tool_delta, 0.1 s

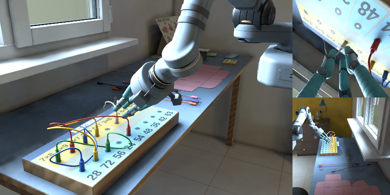R -70 332 787, -51 66 54, 44 75 -50, 24. Camera 430, 0 35 94, 100 0 0

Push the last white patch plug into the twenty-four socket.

R512472486484503497500
